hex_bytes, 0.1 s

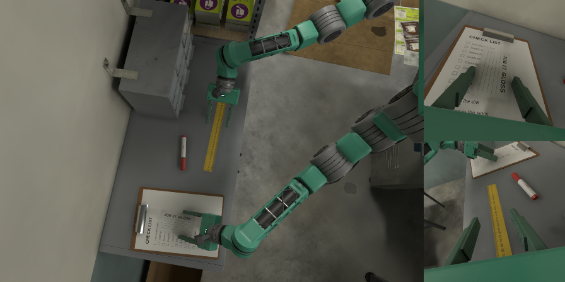R 27 943 259, -17 56 -81, -98 0 20, 62. L -94 985 -104, -83 55 14, 17 0 99, 76. Base. Camera 2102, 1 98 20, 100 -1 0

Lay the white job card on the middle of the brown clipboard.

800800800800800800674800800800800800800209800800800
